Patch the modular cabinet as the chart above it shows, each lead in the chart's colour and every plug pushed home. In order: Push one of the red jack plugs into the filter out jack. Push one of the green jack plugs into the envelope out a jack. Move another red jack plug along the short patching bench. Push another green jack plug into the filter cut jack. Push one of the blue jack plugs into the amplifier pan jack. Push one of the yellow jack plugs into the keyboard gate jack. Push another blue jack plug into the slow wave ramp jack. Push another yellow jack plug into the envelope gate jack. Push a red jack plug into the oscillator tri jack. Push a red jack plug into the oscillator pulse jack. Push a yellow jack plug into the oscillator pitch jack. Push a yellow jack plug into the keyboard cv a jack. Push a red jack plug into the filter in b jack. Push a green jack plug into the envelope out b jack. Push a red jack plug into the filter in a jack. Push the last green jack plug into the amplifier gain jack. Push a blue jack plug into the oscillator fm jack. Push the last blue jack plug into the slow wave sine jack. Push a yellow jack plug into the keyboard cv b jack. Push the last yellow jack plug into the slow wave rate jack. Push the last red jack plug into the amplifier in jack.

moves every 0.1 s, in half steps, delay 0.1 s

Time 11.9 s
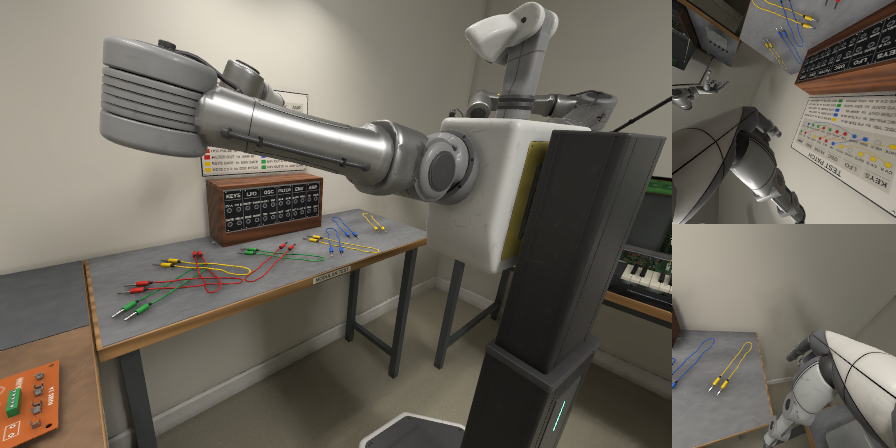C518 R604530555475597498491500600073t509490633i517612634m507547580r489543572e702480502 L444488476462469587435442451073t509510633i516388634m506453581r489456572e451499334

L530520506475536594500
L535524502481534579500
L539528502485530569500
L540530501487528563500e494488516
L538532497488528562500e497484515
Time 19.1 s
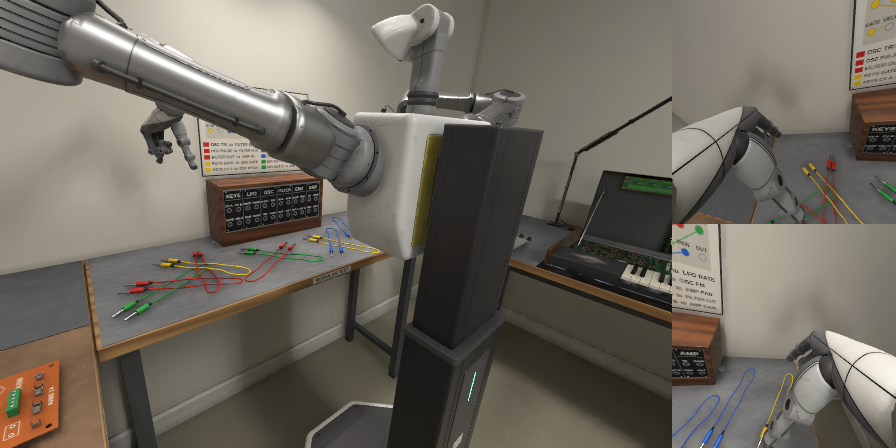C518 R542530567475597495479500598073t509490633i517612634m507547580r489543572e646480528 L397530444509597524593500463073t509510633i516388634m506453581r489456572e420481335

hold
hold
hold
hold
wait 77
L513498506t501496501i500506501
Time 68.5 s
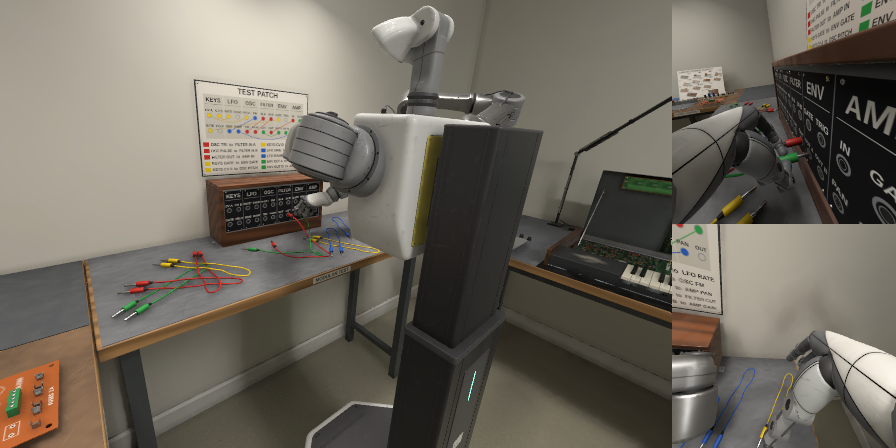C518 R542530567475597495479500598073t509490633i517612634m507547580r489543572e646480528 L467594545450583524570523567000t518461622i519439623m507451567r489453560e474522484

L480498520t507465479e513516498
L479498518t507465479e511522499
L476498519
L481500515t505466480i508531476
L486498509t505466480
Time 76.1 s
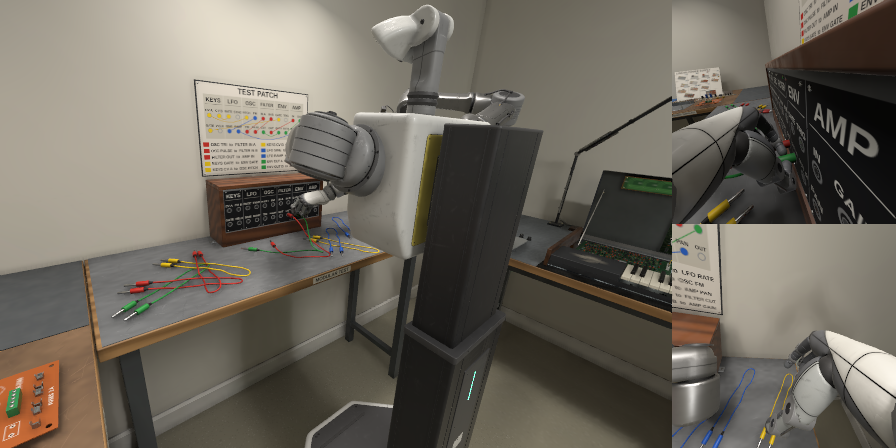C518 R542530568475597494479500598051t511503634i516594635m507547580r489543572e646480528 L464594549450583524571523567002t518462622i519436623m507451567r489453560e475524484

Rt502510491i500491491 L508470494
Rt502510491i500491495 L502458494t500502500m500501504r500502503
Rt502510494i501490497 L498442496m500501506r500503507
Rt502509497i501490499 L495426493t500501500m500501506r500503507
Ri501491500 L482416469500506497500m499500506r500502507
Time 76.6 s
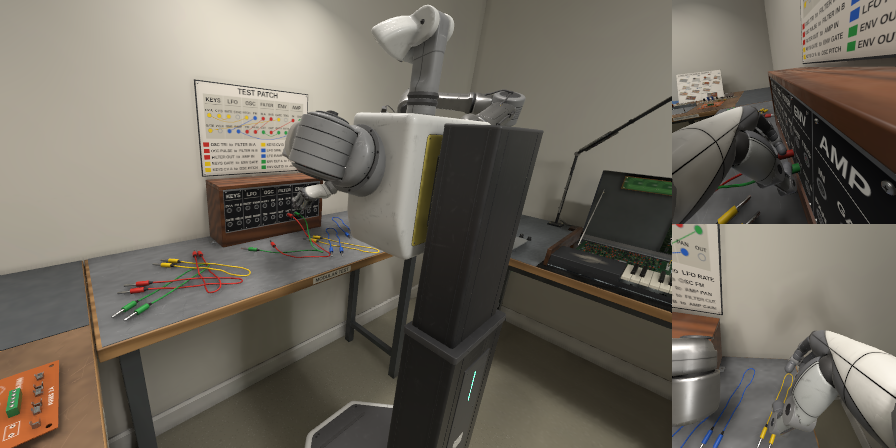C518 R542530567475597495479500598027t514520623i517578624m507547580r489543572e646480528 L465585548450583524571523567005t517464622i519434623m507452571r489455563e473518484

Rt501504500i501495500 L463418439498512496500m499500506r500501505e410404469
Rt501504500i501495500 L443430413500518494500m500500502e406372455
Rt501505500i501495500 L435440398498522493500m500500502e414362441
Rt501505500i500496500 L433448391495526490500m500500502e408378423
Rt501505500 L433452391494528489500m500501503
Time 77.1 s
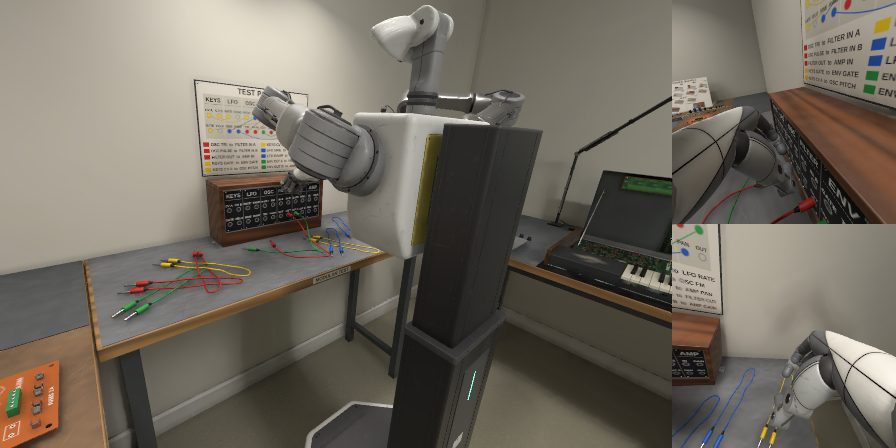C518 R542530567475597494479500598014t516528622i518568624m507547580r489543572e646480528 L455566533457585531580520557005t517464622i519434623m507452577r489457571e452490475

Rt501505500 L432454393492532488500m500500502
Rt500501499i500498499 L430456394492534488500m500500501
Rt500505499i501494498m500500499r500500498 L430456394492534488500
Rt500502500i500499500m500501500r500500499 L430456391491536489500
Rt500503500i500498499 L432454393492538491500
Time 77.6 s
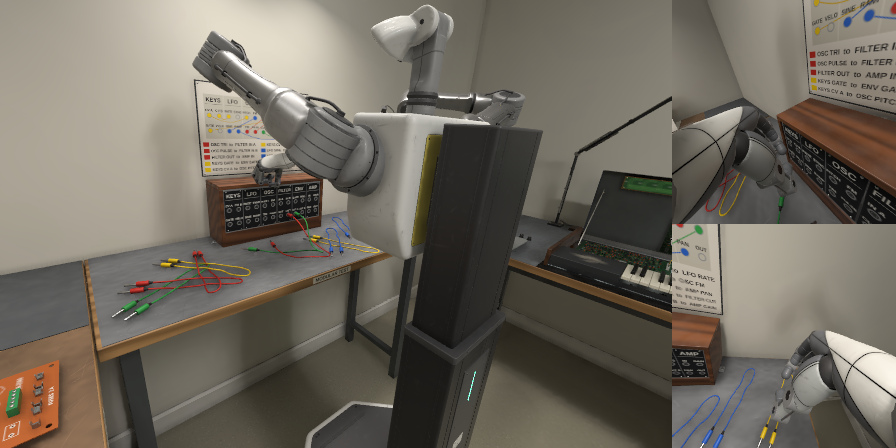C518 R542530567475597494479500598006t517533622i519565623m507547580r489543572e646480528 L438555507475590536594514530005t517465622i519434623m507453580r489457571e426469445

Rt500500501i499503501m500500501r500500501 L433456394491536492500
Rm500500501 L433458397489536491500e454480303
L433458397489536491500e469494292
L432458396491536492500e487514287
L432458393491534495500
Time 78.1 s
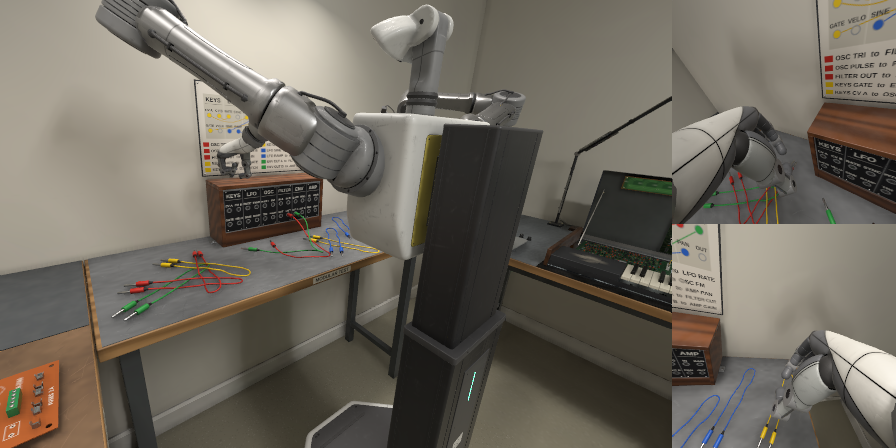C518 R542530567475597494479500598005t517535623i518566624m507547580r489543572e646480527 L421544480495594534600507496005t517465622i519434623m507453580r489457571e410462395

L432458393491530495500
L433458397491528495500
L443464410493524496500
L452472427496518499500
L464478444496512499500
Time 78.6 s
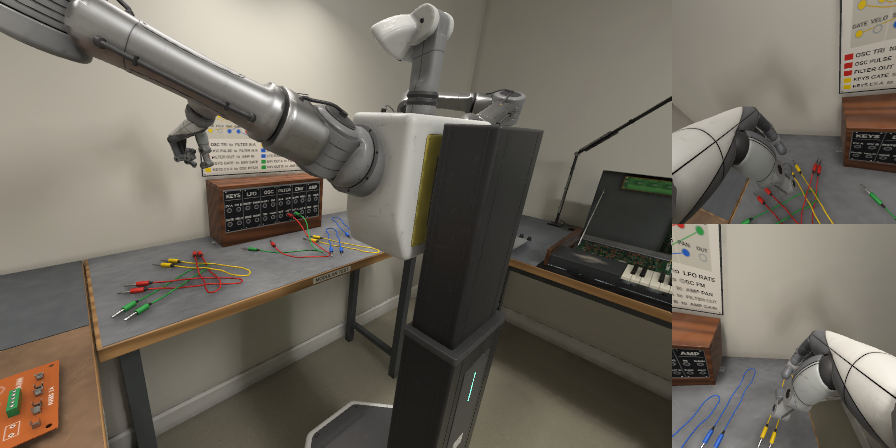C518 R542530567475597495479500598005t517535623i518566624m507547580r489543572e646480528 L405534454508596527595501469005t517465622i519434623m507453580r489457571e415474347

L474484459497508500500
L487490475
R500498497 L493494486
R491496489500502500500 L498496493
R479498479500506500500
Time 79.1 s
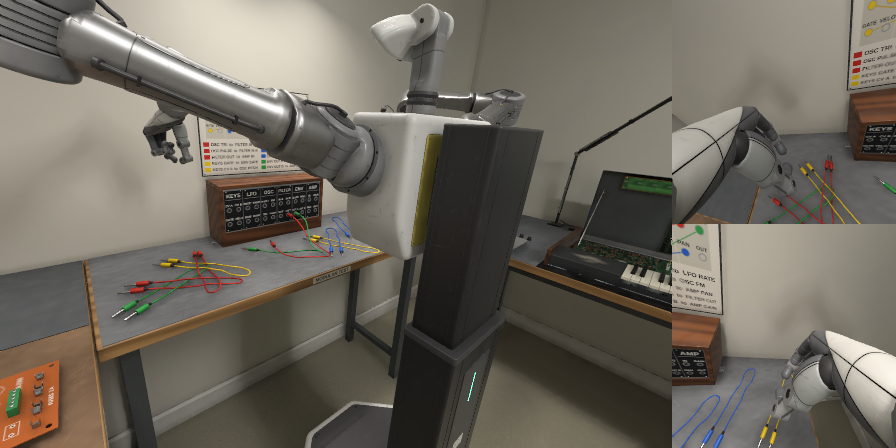C518 R542530567475597495479500598005t517535623i518566624m507547580r489543572e646480528 L398530445509596525593500463005t517465622i519434623m507453580r489457571e420480335

R461508463500510503500
R444520449499514504500
R427532434499522504500
R414542425500530506500
R408550420501534508500
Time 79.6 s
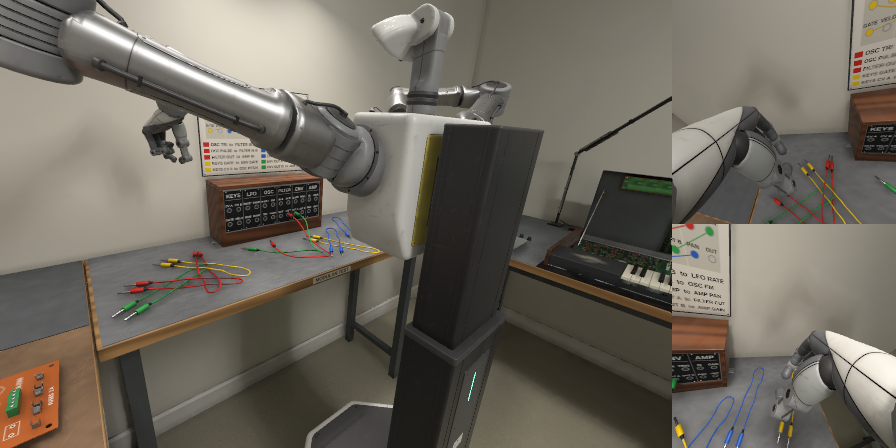C518 R530534557472596497490500599005t517535623i518566624m507547580r489543572e632471535 L398530445509597524593500463005t517465622i519434623m507453580r489457571e420481335

R410552421501538508500
R412554421501542508500e275458527
R412556421502544510500e261478509
R411558420502546510500e263508492
R409562421502546510500e274534476
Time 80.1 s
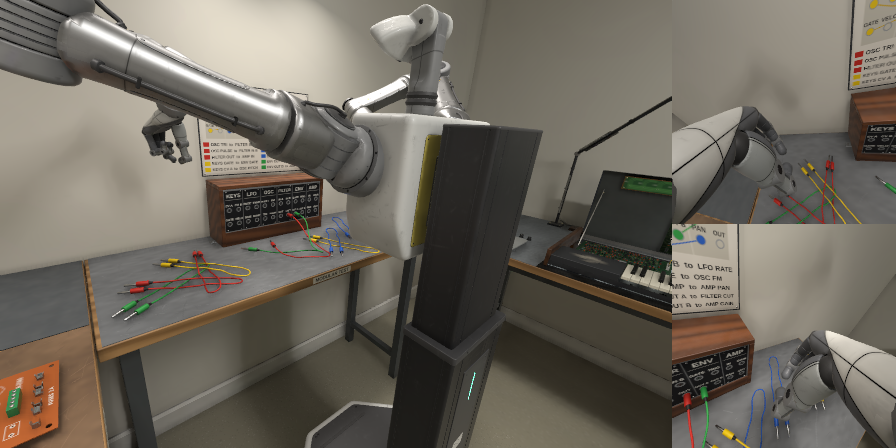C518 R505548538466594509525499597005t517535623i518566624m507547580r489543572e579458545 L398531445509597524593500463005t517465622i519434623m507453580r489457571e420481335

R413564424504546511500e294550459
R414564425504546511500e315564445
R417566425505544510500
R416570426506544508500
R416572429506542508500
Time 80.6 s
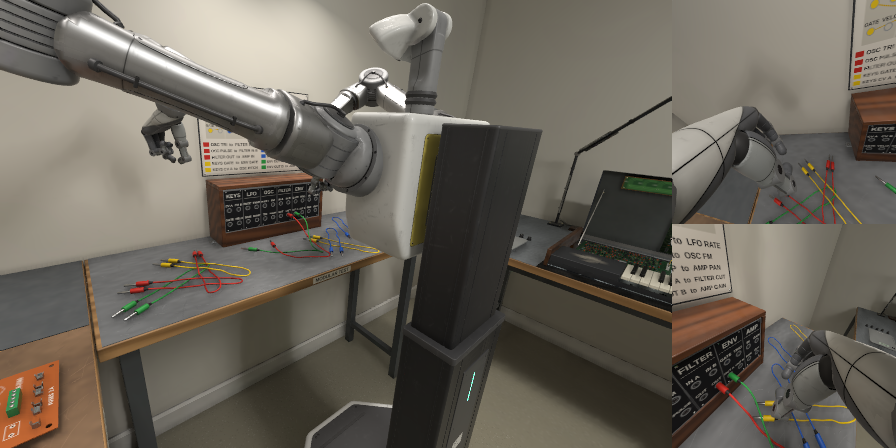C518 R481565519466590527562499578005t517535623i518566624m507547580r489543572e527471534 L398531444509596524593500463005t517465622i519434623m507453580r489457571e420481335

R416576429506538508500
R419578435506534508500
R422580440506532508500
R436578452505526507500
R451570465503518505500
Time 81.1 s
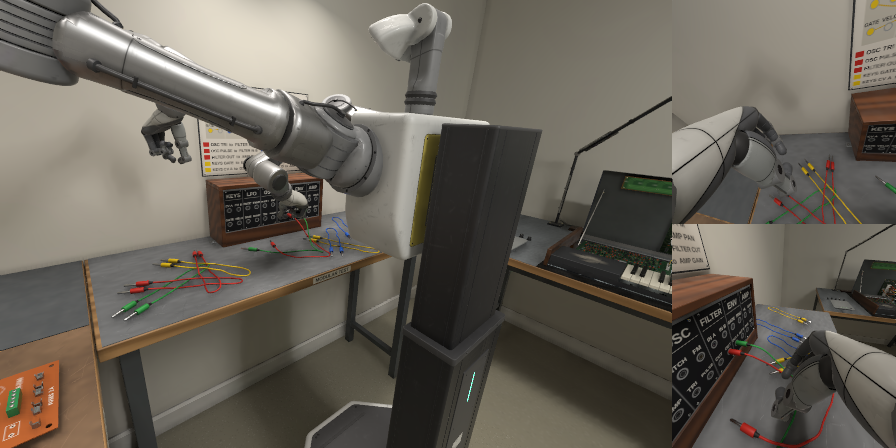C518 R459585503475586544586499552005t517535623i518566624m507547580r489543572e499496513 L398531444509596525593500463005t517465622i519434623m507453580r489457571e420480335

R469556481502512504500e478570465 Le499500502
R482542493500506503500e492564485 Le499500502
R493526502500502503500e500548500
R500516503e500530500
R502506501499500502500e500514500
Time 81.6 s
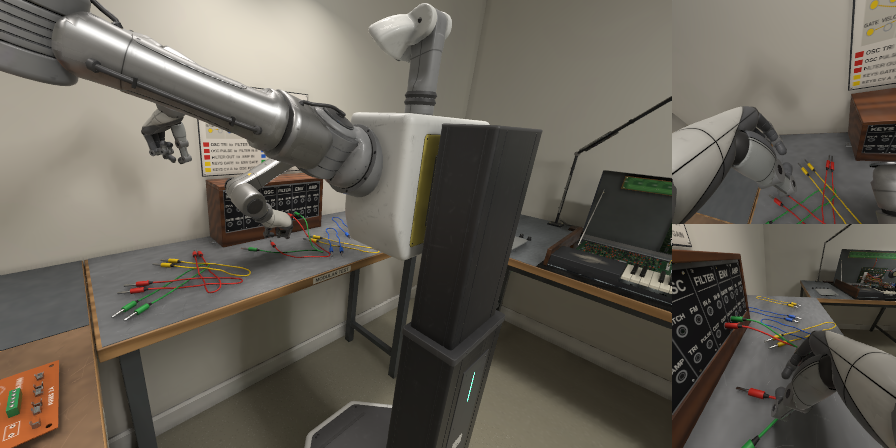C518 R451599498479585548591499541005t517535623i518566624m507547580r489543572e493514505 L398530444509596525593500463005t517465622i519434623m507453580r489457571e420480335

Re500508500
hold
hold
hold
hold
R504498501 L506498502
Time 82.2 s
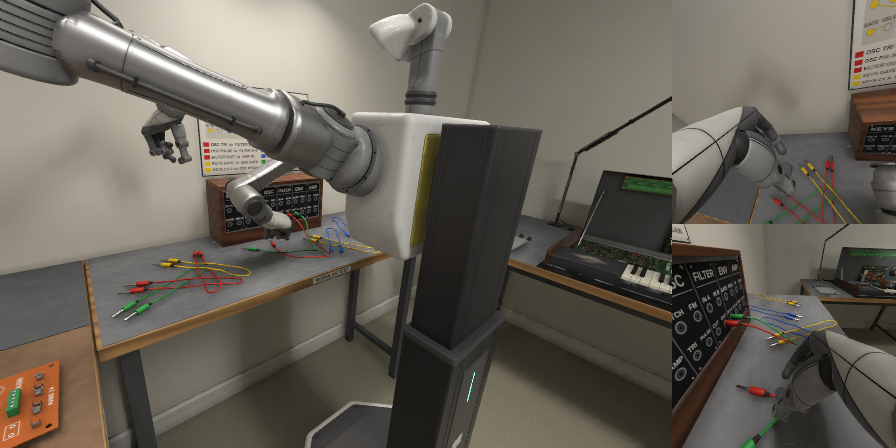C518 R451600498478585548591500541005t517535623i518566624m507547580r489543572e494516506 L398531444509596525593500463005t517465622i519434623m507453580r489457571e420480335

L509498502
R504498501
hold
hold
R498502511e505514507
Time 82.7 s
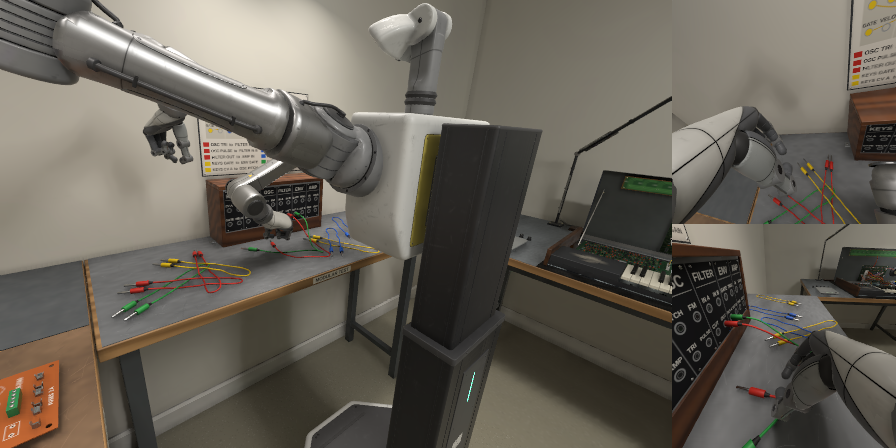C518 R451600498478585548591500541005t517535623i518566624m507547580r489543572e494516506 L398531445509596525593500463005t517465622i519434623m507453580r489457571e420480335

R492508525502498501500e506526511
R488520538502496501500e508528512
R486530541502492501500e506526508
R488538535502492501500e506536505
R493540523e506544500
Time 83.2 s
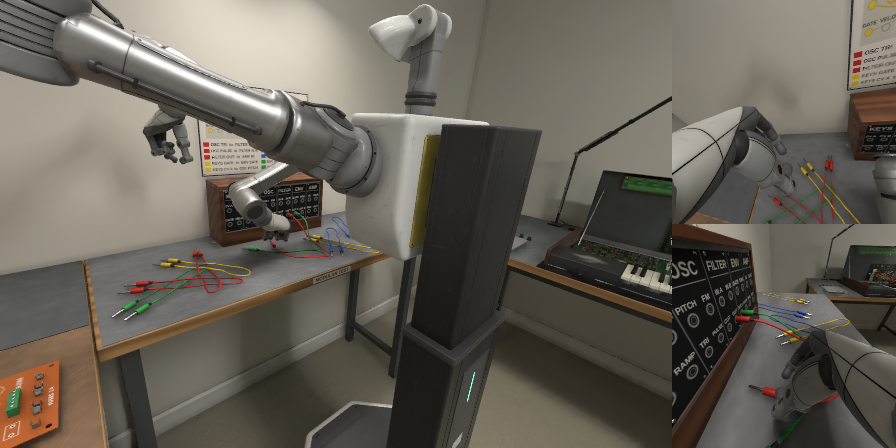C518 R448605506476585548589500545005t517535623i518566624m507547580r489543572e495520509 L398531445509596525593500463005t517465622i519434623m507453580r489457571e420481335

R497536513e507544498
R500528506500498500500e505536497
R503518500e504528498
R503506500e504520501
R503502500
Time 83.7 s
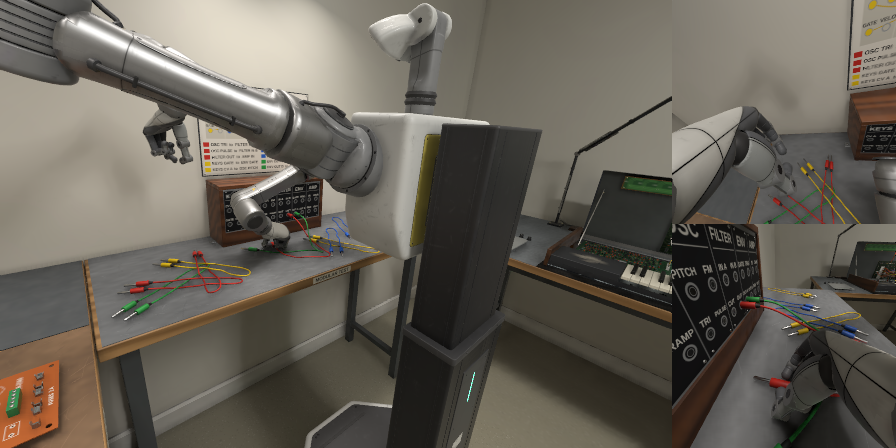C518 R447613508476585547589500546005t517535623i518566624m507547580r489543572e497530509 L398531445509596525593500463005t517465622i519434623m507453580r489457571e420480335

hold
hold
hold
Rt501504500i501496500
Rt501506500i501495500
Ri501495500e503510500
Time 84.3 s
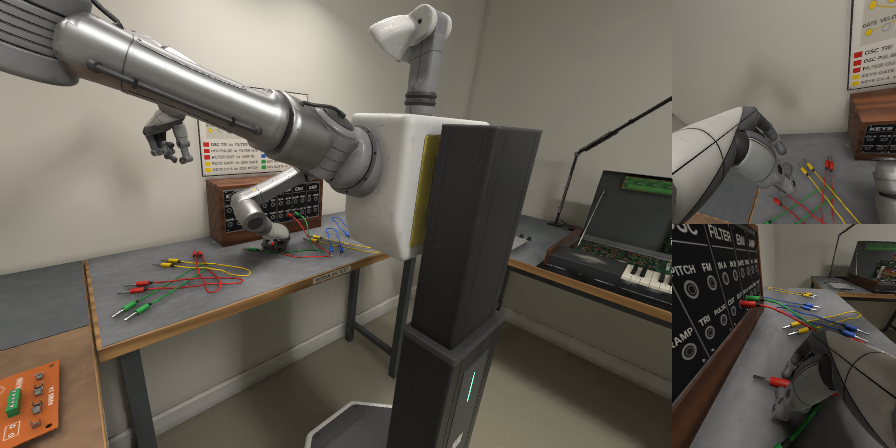C518 R447613508476585547589500546005t517536623i518566624m507547580r489543572e498531510 L398531445509596525593500463005t517465622i519434623m507453580r489457571e420481335

Rt501505498i501495497
Rt502515493i503484491m500500497r500501497
Rt503525487i505476484r500500497
Rt503528486i505474483m500500496r500500497
Rt503527487m500500497r500500497
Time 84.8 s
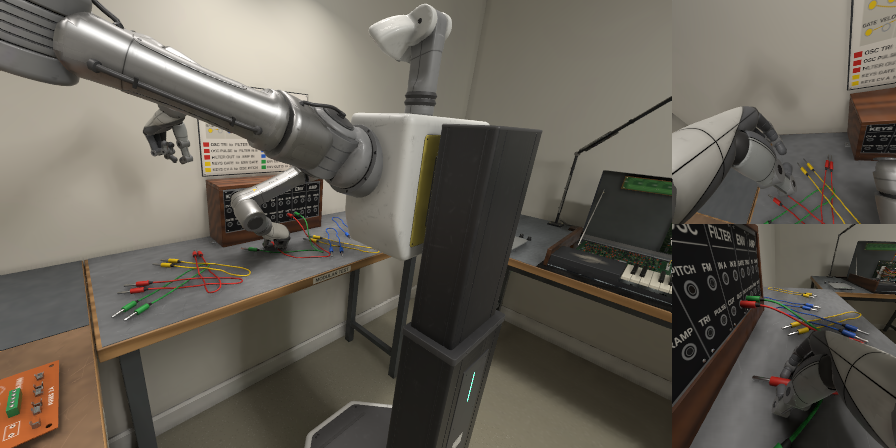C518 R447613508476585547589500546000t518539622i520563623m507547578r489544569e498532510 L398531445509596525593500463005t517465622i519434623m507453580r489457571e420480335

R503496500t503527487m500500497r500500497
R503492500t503527487m500500497r500500497
R504482498t503527487m500500497r500501497
R504474495t503527487m500500497r500501497e493472496
R505464488502498501500t503526487m500500497r500501497e488456492
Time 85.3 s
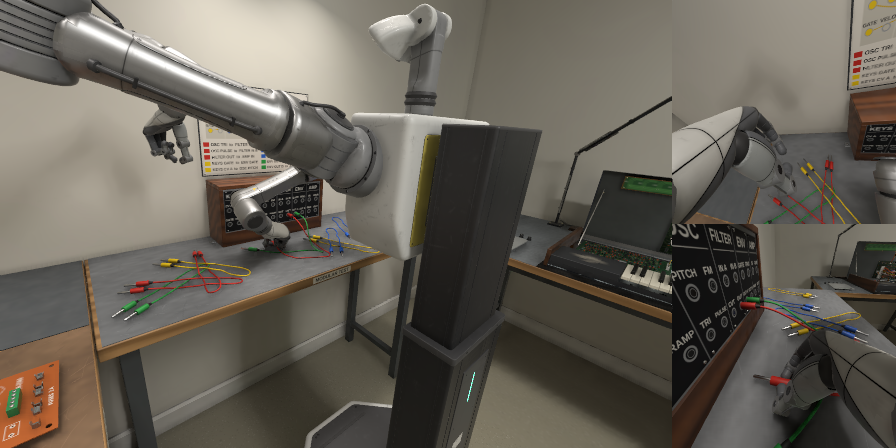C518 R447611508475585547589500546000t518540622i519563623m507547573r489544565e498531510 L398531445510596525593500463005t517465622i519434623m507453580r489457571e420480335

R505456476500494500500t503526487m500500497r500501497e483440486
R509454460500484500500t503526487m500500497e485438484
R512458444500470500500t503526487m500501498r500501498e488444484
R514466438500460500500t503526487m500501498r500501499e492452488
R513474442498456499500t503526487r500501499
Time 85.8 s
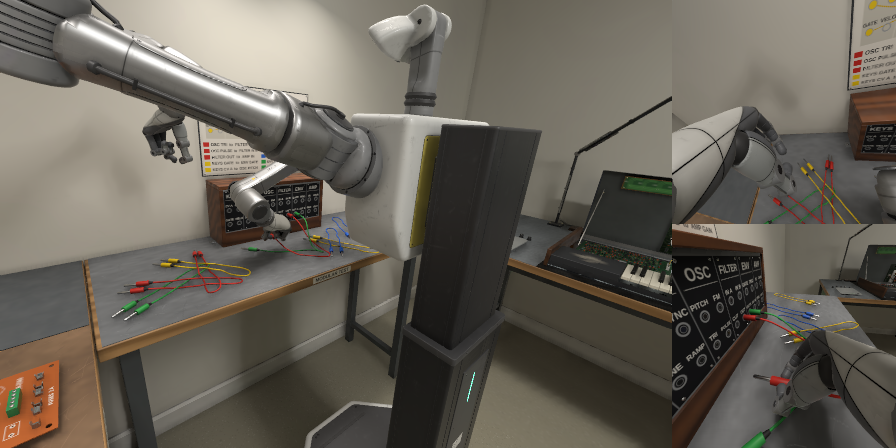C518 R447601500469584544582500557000t518540621i519563623m507547569r489545561e495517508 L398531445510596525593500463005t517465622i519434623m507453580r489457571e420480335

R512482447498456499500t503526487
R511488448500456500500t503526488
R511492451500456500500t503526488
R509494453498454499500t503526487
R511494454498454499500t503527487
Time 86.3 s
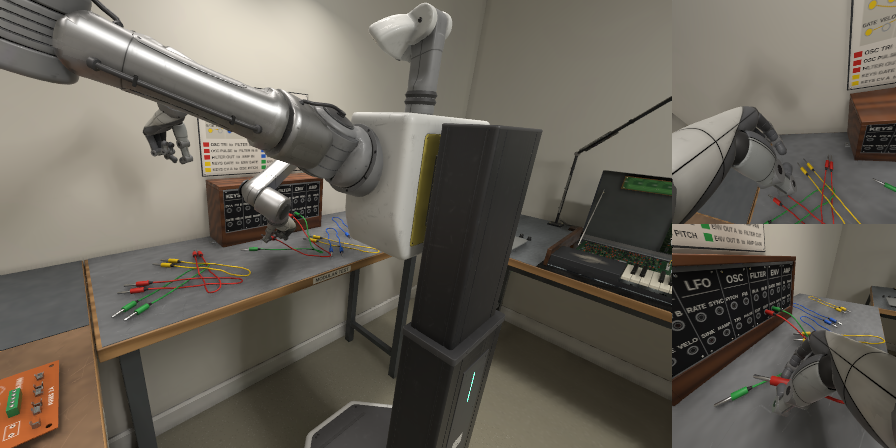C518 R449597485455584529553500585000t518540622i519562623m507548568r489546560e493507505 L398531445510596525593500463005t517465622i519434623m507453580r489457571e420480335

R510496455500456500500t503527487e498484493
R510498455500456500500t503526487e500492497
R510500455500456500500t503526487e500492497
R509502453500454500500t503526487e498488493
R509506453500454500500t503526487e498494496
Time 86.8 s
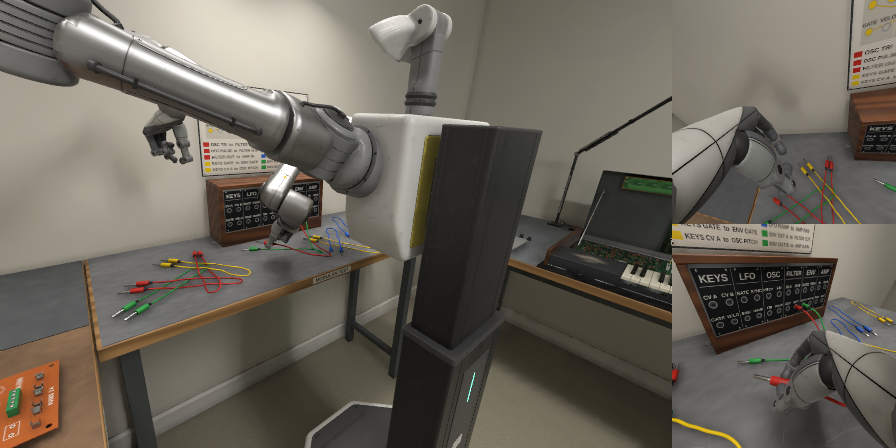C518 R450597472448585508515500599000t518540621i519562623m507548568r489546560e493503503 L398531445509596525593500463005t517465622i519434623m507453580r489457571e420481335

R509510450500456500500t503526487e500516506
R509512450500456500500t502526487e502518510
R510518445498454499500t502526487e500522503
R512524441499454502500t502526487e502538510
R510532443499462502500t502526487e507566519
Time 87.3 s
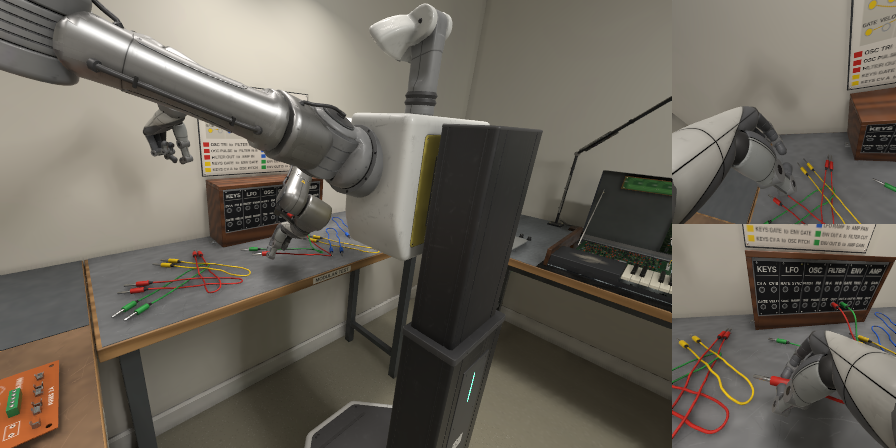C518 R452600458449585487474500597000t518540621i519562623m507548568r489546560e493505503 L398531445510596525593500463005t517465622i519434623m507453580r489457571e419480335

R508540451499476502500t502526487e510588519
R506540466500488500500t502526487e511586515
R506534481t502526487e510568506
R504526493t502526487e509546508
R503514497t502526487e509534508
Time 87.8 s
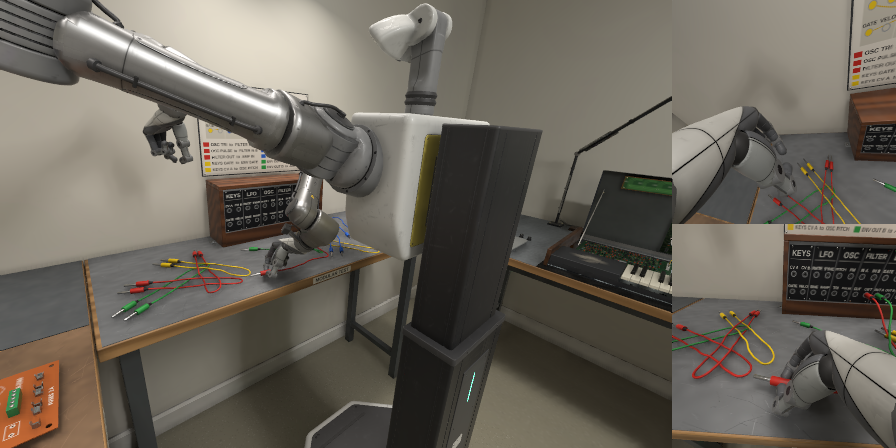C518 R453610447453585477456500590000t518540621i519562623m507548568r489546560e495523506 L398531445510596525593500463005t517465622i519434623m507453580r489457571e419480335

R503506500t502526487e508520512
Rt502526487
Rt502526487
Rt502526487
Rt502526487
Rt501514495i503486493
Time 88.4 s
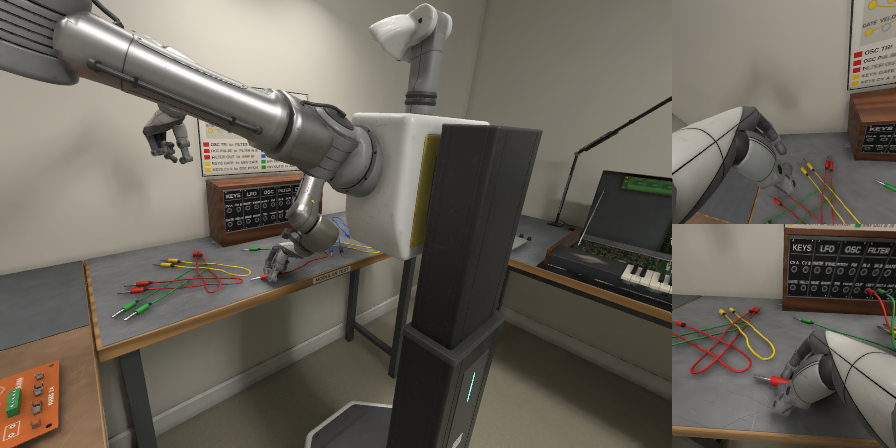C518 R453612447453585477456500590000t518540621i519562623m507548568r489546560e496528508 L398531445509596525593500463005t517465622i519434623m507453580r489457571e420480335

Rt500499500i500499500
Ri499500500
Ri499501500
Rt500500499
Ri500501499
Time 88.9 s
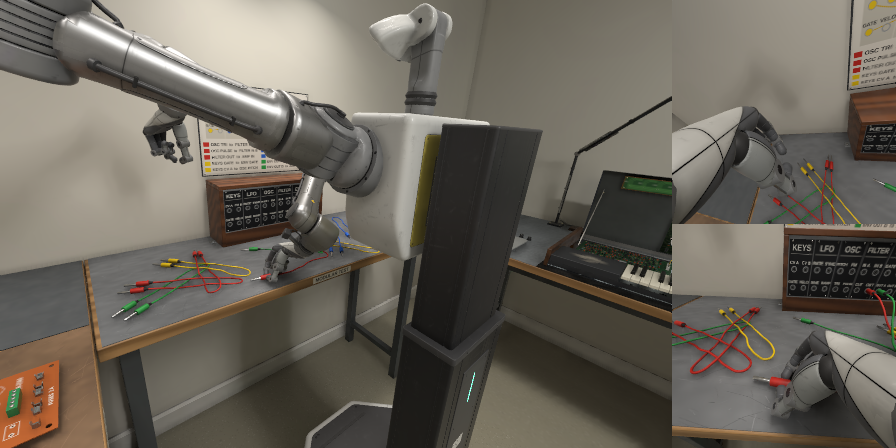C518 R453612447453585477456500590002t518538622i518565624m507548568r489546560e496528508 L398531445509596525593500463005t517465622i519434623m507453580r489457571e420480335

Rt500497500i500503499
hold
Rm500500501r500499501
Rt500498500m500499506r500498505
R504492498m500498508r500499506e503504505
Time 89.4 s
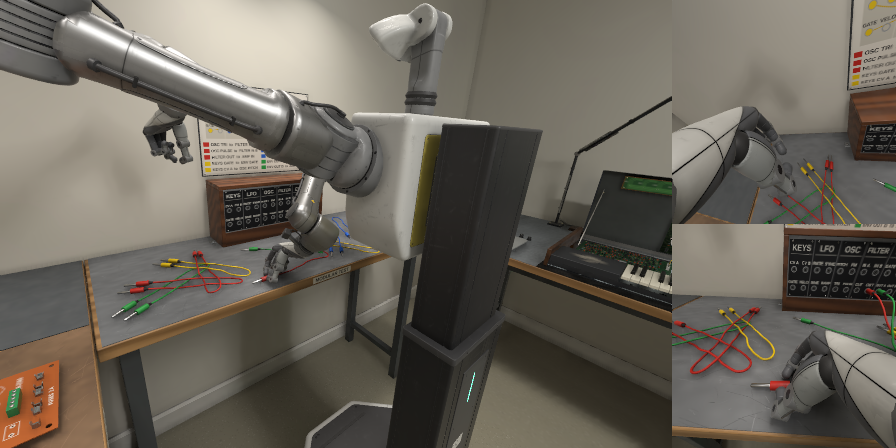C518 R453612447453585477456500590007t517535622i518568623m507548568r489546560e496528508 L398531445509596525593500463005t517465622i519434623m507453580r489457571e420480335

R506478500t500499501m500498508r500499506e507502514
R513458506t500499501m500500506r500499506
R524442513m500501504r500499505
R528440514i500500501m500500502
R528454511m500500502
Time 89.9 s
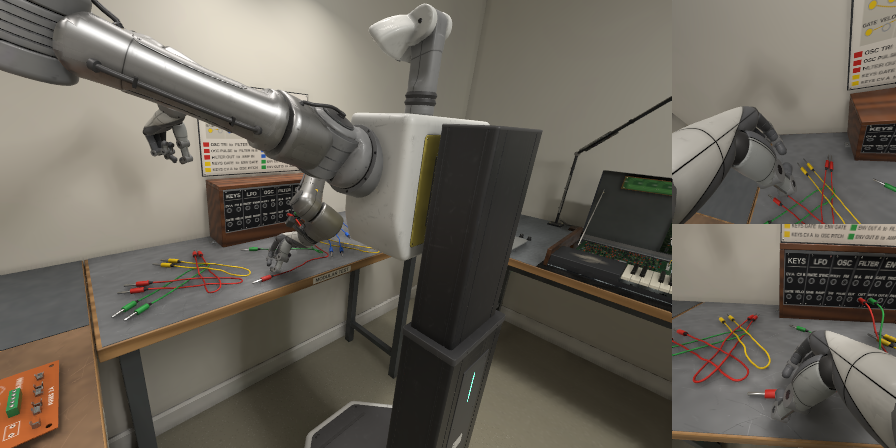C518 R456603448453585477456500590008t517533622i519568623m507547579r489544570e497525511 L398531445510596525593500463005t517465622i519434623m507453580r489457571e420480335

R522470508r500500501
R514482505
R507490504
hold
hold
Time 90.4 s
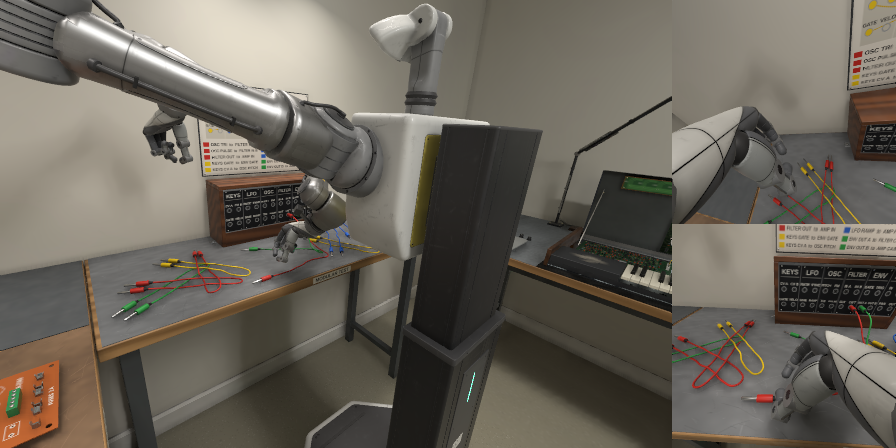C518 R460597450453585477456500590008t517533622i518568624m507547580r489544571e499520514 L398531445510596525593500463005t517465622i519434623m507453580r489457571e420480335

hold
R503484503t500502499i500498499
R501466508500502500500t501506498i501494497m500500498r500500499
R495452527500504500500t500502499i500498499m500501500r500499500
R489446549500508500500t500506499i500495498m500500498r500500498
R480448581499512502500t499498501i499502502m500500501r500500501
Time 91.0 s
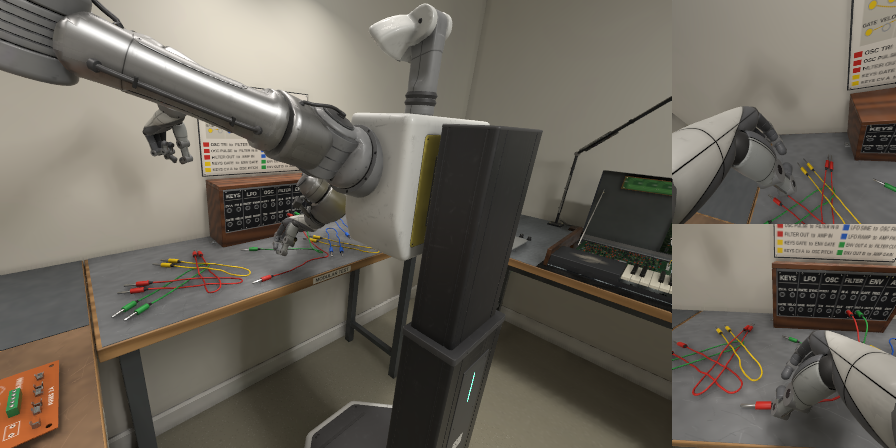C518 R459591452453585477457500590002t518537621i519564622m507547579r489544571e500515517 L398531445510596525593500463005t517465622i519434623m507453580r489457571e420480335

R472458605499514502500
R467476620500514500500r500500501
R465494623500516500500i500501500
R464516617500516500500
R464532612502516501500
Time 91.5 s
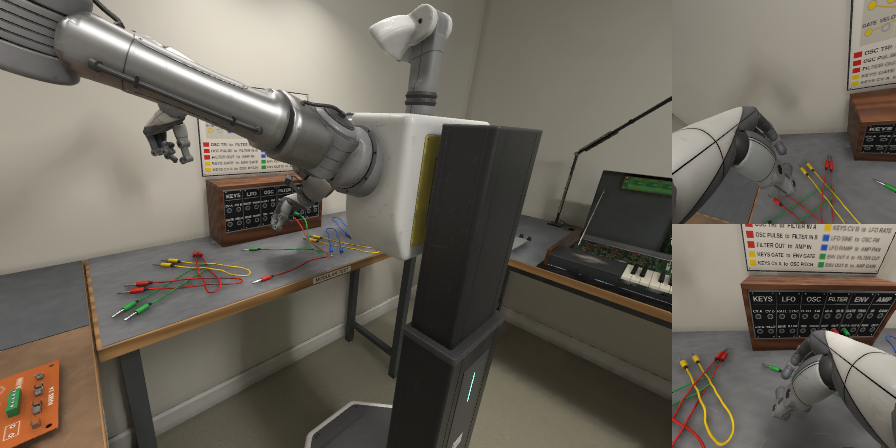C518 R452583479450585483468501595005t517535622i518566624m507547580r489544571e514505534 L399531445509596525593500463005t517465622i519434623m507453580r489457571e420480335

R469546590502514501500
R476556564502510501500
R484552537502508501500
R491542516
R495528503
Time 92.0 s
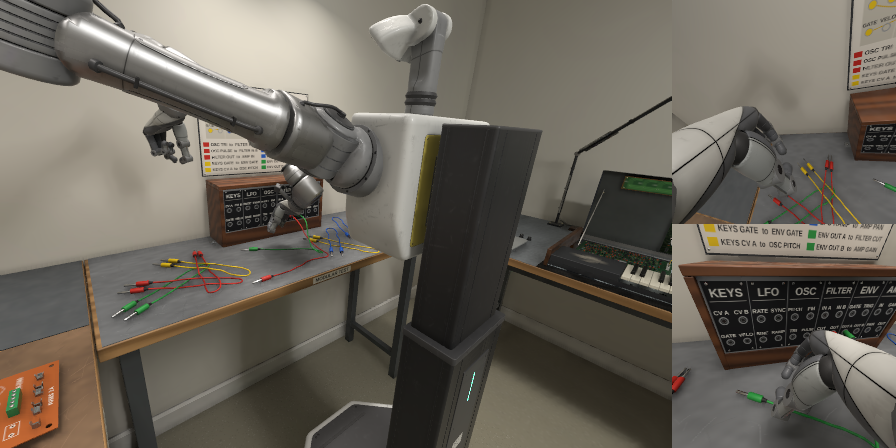C518 R444595501448585488479500598005t517535622i518566624m507547580r489544571e521512540 L398531445509596525593500463005t517465622i519434623m507453580r489457571e420481335

R498516499
hold
hold
hold
R491504495
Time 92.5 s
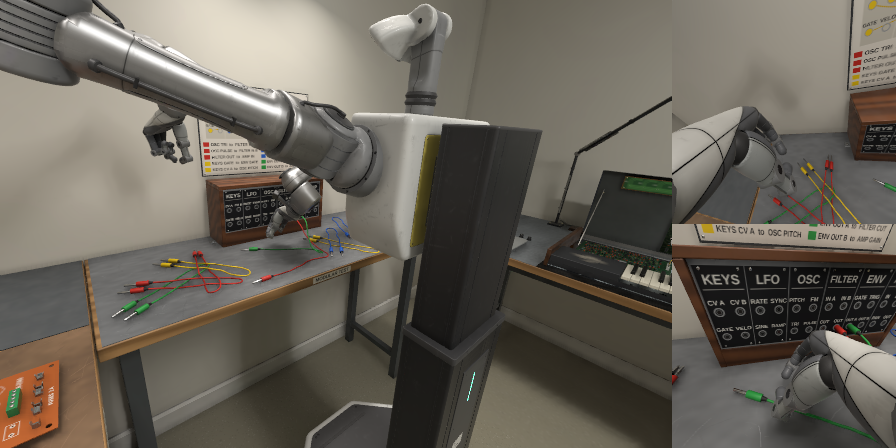C518 R443599501448585489479500598005t517535622i518566624m507547580r489544571e520515540 L398531445509596525593500463005t517465622i519434623m507453580r489457571e420481335

R478510489
R466520484499498502500
R460530481
R465538485500498500500
R477540490500498500500
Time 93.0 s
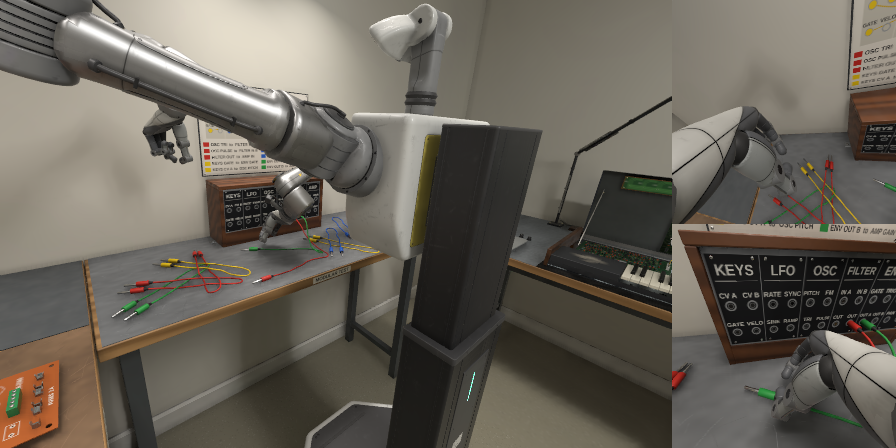C518 R436604498448585488478500598005t517535622i518566624m507547580r489544571e516519536 L398531445509596525593500463005t517465622i519434623m507453580r489457571e420481335

R490536494
R497526497
R501514498
R501508498
hold
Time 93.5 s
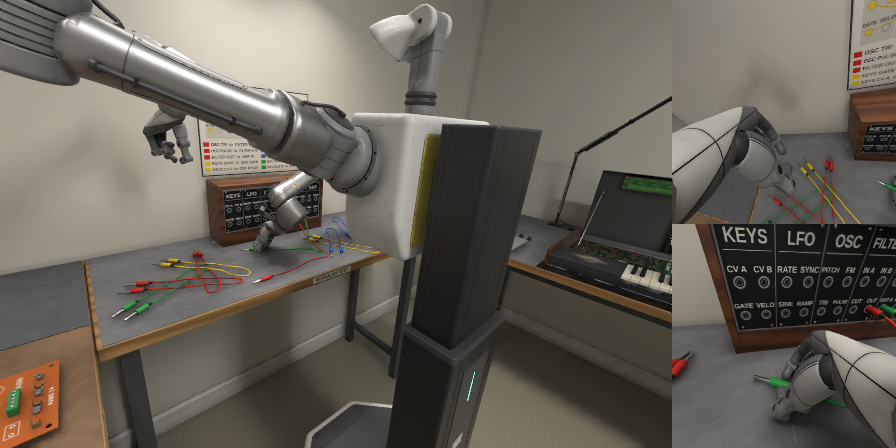C518 R432612497448585488477500597005t517535622i518566624m507547580r489544571e513526532 L398531445509596525593500463005t517465622i519434623m507453580r489457571e420480335

R503500500
hold
hold
hold
hold
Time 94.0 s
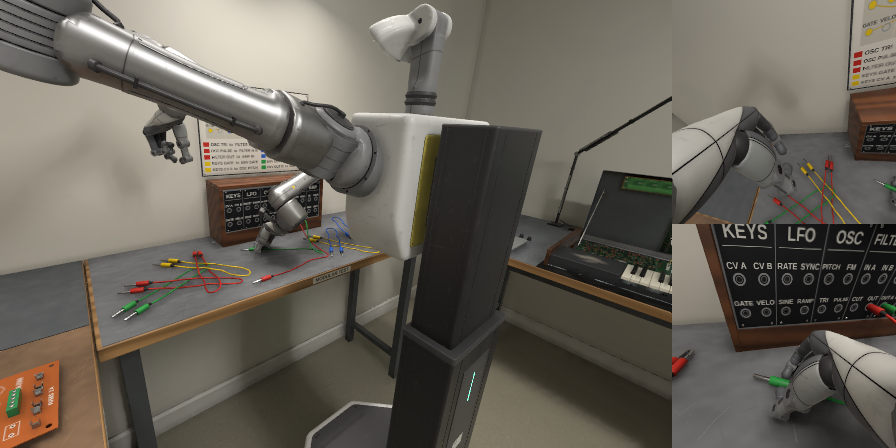C518 R432613497448585488477500597005t517535622i518566624m507547580r489544571e513526532 L398531445509596525593500463005t517465622i519434623m507453580r489457571e420481335

Rt500503500i500497500
Rt501504500i501495500
Rt501505500
Rt500501500i500499500
Rt501510496i502490494m500500499r500500498
Rt502520491i504480488m500500497r500500497
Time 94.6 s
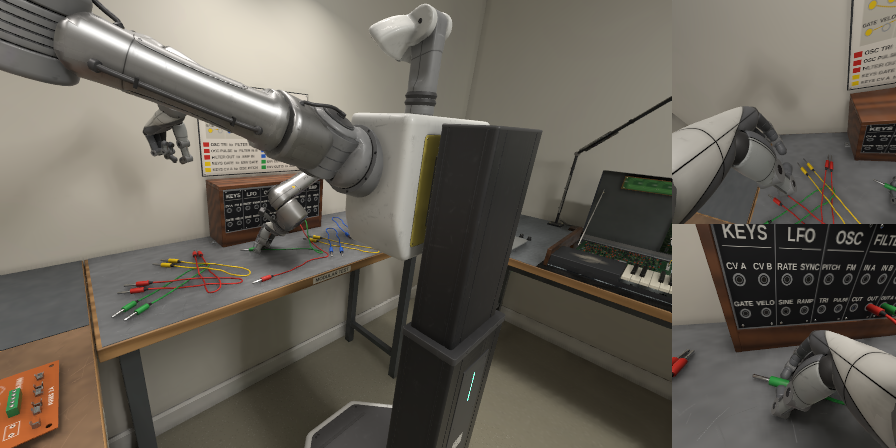C518 R432613497448585488477500597001t517538623i519564624m507547580r489544571e513526532 L398531445509596525593500463005t517465622i519434623m507453580r489457571e420480335

Rt503527486i505474482m500500496r500500497
Rt503526487i505476484r500500497
Rt503527487i505476485m500500497r500500497
Rt503527487m500500497r500500497
R503496500t503527487m500500497r500501497
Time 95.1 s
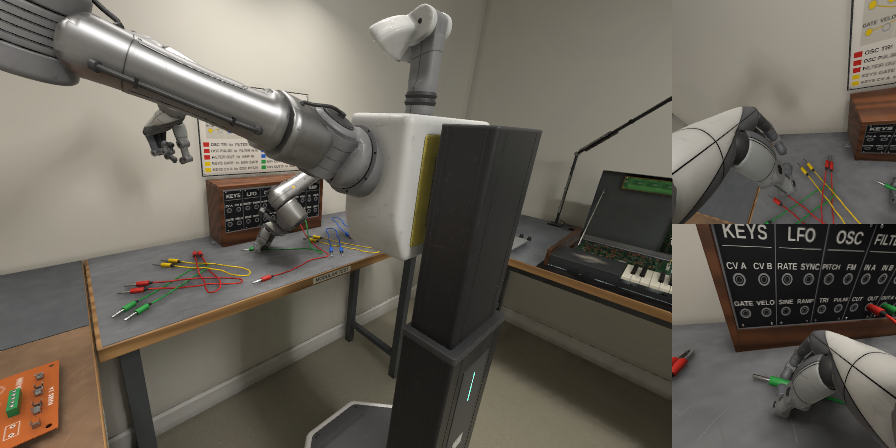C518 R432613497448585488477500597000t518539621i519561622m507547576r489544567e513526532 L398531445509596525593500463005t517465622i519434623m507453580r489457571e420481335

R502492501t503526487m500500497r500501497
R504482498t503526487m500500497r500501497
R508470497t503526487m500500497r500501497
R517454496502504501500t503526487m500500497
R525438495504514501500t503526487m500501498r500501498
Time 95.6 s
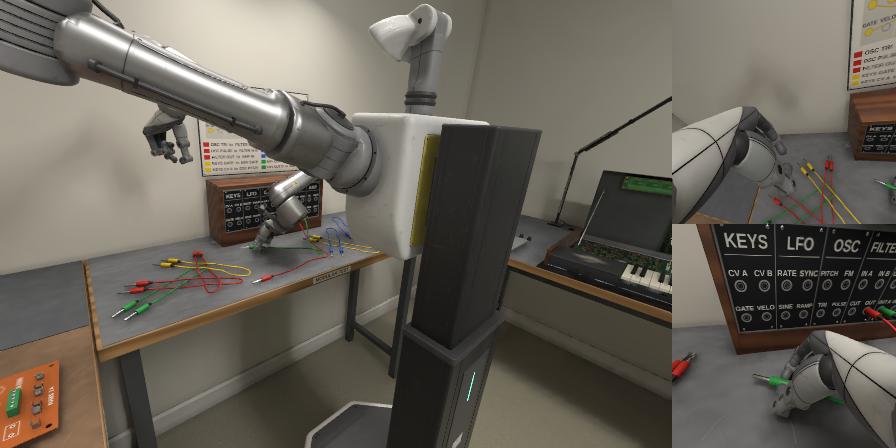C518 R432610497448585488477500597000t518540622i519562623m507547571r489545562e513524533 L398531445510596525593500463005t517465622i519434623m507453580r489457571e420481335

R537432497506528500500t503526487m500501498r500501499
R548434502508540499500t503526487m500502499r500501499
R555442510511548499500t503526487e477476477
R555452516511552499500t503526487e468464467
R554464520511554496500t503527487e463454457 Le496502505
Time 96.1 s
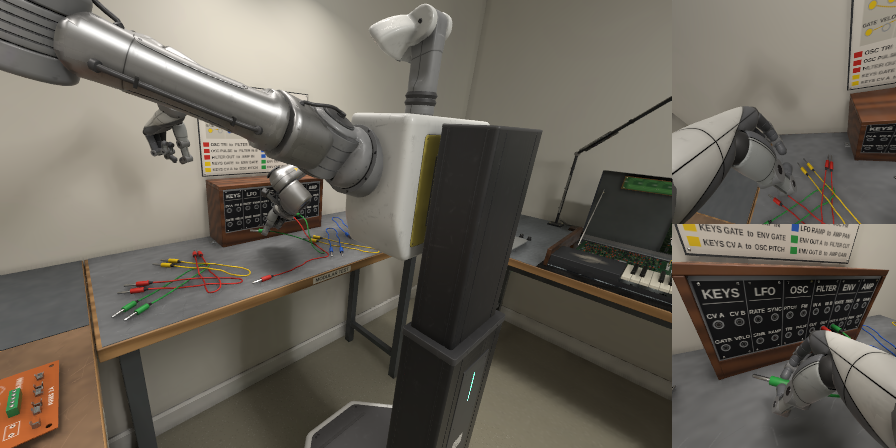C518 R442594498447585507504495600000t518540622i519562623m507549568r489546560e511516531 L398531445510596525593500463005t517465622i519434623m507453580r489457571e420480335

R551472526511554494500t503527487e466454457
R551476533511554494500t503527487e473458464
R551484539511554494500t503526487e478468468
R549492550509554492500t503526487e482470471
R542502561509554492500t503526487e487478478
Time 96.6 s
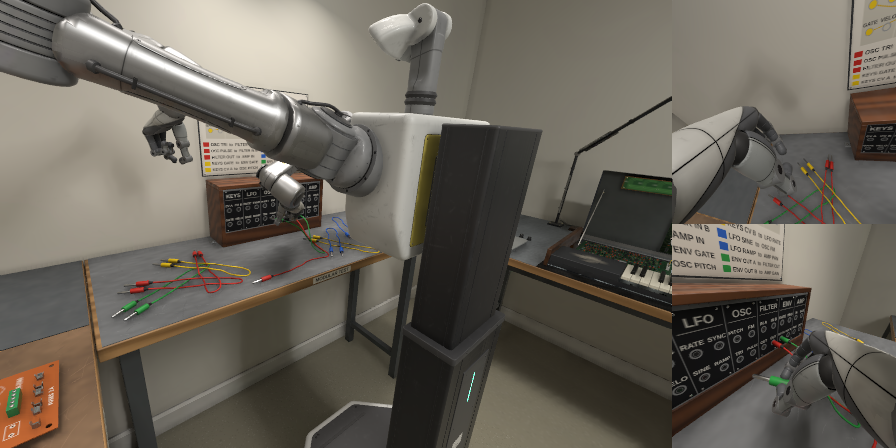C518 R455587507460584537548485586000t518540622i519562623m507549568r489546560e504505522 L398531445510596525593500463005t517465622i519434623m507453580r489457571e419481335

R527514569507548492500t503526486e490486484
R511524570505536494500t503526486e491500486
R496526560503520497500t503526486e494508492
R489522543501508498500t503526487e499520502
R489514528t503526486e500518503
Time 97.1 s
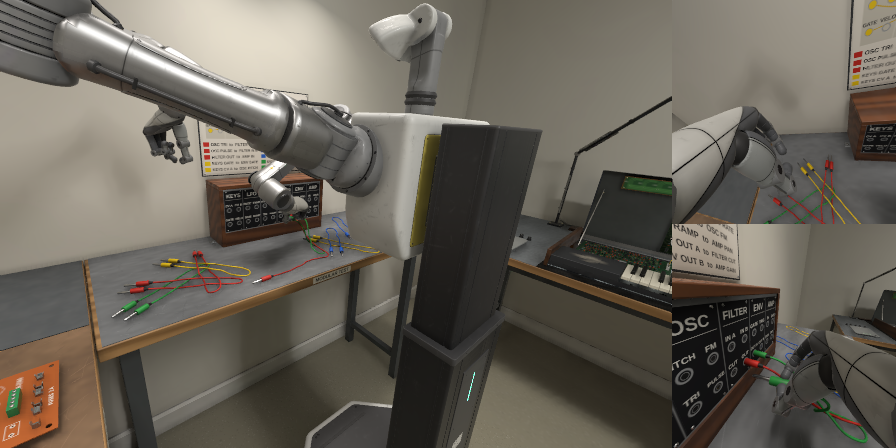C518 R461591524481583552574478563000t518540622i519562623m507549568r489546560e502502519 L398531445509596525593500463005t517465622i519434623m507453580r489457571e419481335

R494508513t503526486e498510499
R499502504t503526486
R502498501t503526486
Rt503526486
Rt504526486
